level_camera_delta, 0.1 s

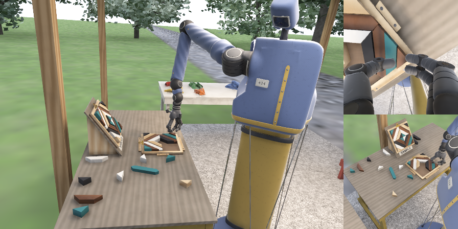R 59 761 1657, -6 100 -5, 60 7 80, 22, tips 0 -24 159, 15 20 161, -15 21 160. Base. Camera 1659, 2 35 94, 100 -6 0

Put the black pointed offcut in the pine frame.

R488483504500501500513t500496500i500507500m500506500
